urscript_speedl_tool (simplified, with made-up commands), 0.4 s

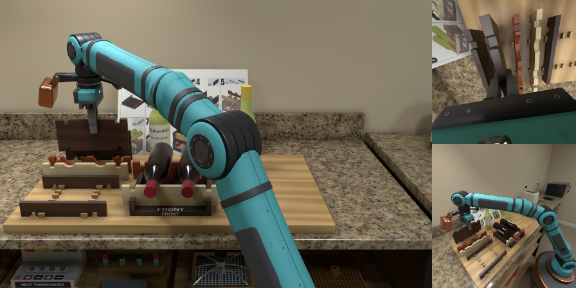R -347 415 1214, 0 100 0, 7 0 -100, 12. Camera 1450, 0 36 93, 100 0 0

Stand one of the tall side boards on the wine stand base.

speedl(in_tool([0.089, 0.149, -0.058, 0.01, -0.01, -1.07]), a=5)
rq_move(254)
